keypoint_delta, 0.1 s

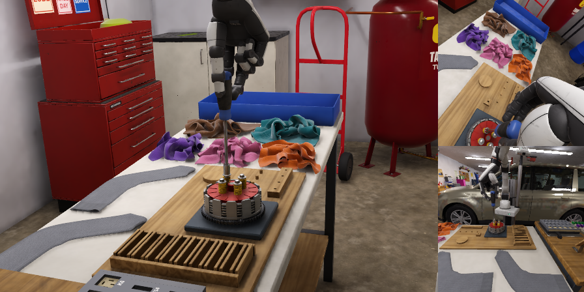R 3 201 1023, -13 95 -27, 39 30 87, 27, tips 20 43 176, 33 91 178, 8 91 178, -14 61 80, -31 59 72. Base. Camera 506, -1 30 95, 100 4 0

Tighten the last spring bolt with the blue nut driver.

R510500491474506536484497494t502517495i499491498m501490496r500500500l501500500 B500500500
